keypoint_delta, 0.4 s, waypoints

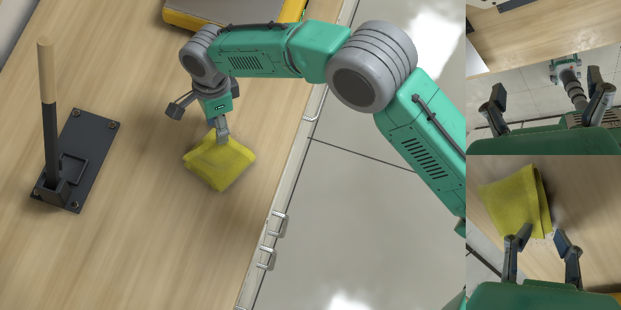R -4 1346 646, 8 98 -19, -37 21 90, 38. L -161 1028 66, 0 100 0, 37 0 93, 116. Base. Camera 1377, 2 92 40, 100 -2 0

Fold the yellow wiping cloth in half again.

R501519499500500500500500500 L500500500 B500500500
